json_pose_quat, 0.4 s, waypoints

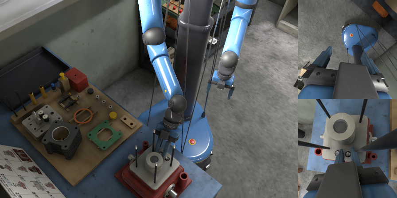R 573 59 903, 56 -7 -82, -14 -99 -1, 24. L 160 217 900, 0 0 -100, 0 -100 0, 94. Base. Camera 1190 214 2040, -59 -21 -78, -35 94 2
{"right": {"position": [0.573, 0.059, 0.903], "rotation": [0.018, 0.952, -0.068, 0.297], "gripper": 0.024}, "left": {"position": [0.160, 0.217, 0.900], "rotation": [0.001, 1.000, -0.001, 0.001], "gripper": 0.094}, "base": [0.000, 0.000, 0.000]}

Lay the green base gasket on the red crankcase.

{"right": {"position": [0.536, 0.053, 0.933], "rotation": [0.016, 0.958, -0.075, 0.275]}, "left": {"position": [0.160, 0.216, 0.900]}}
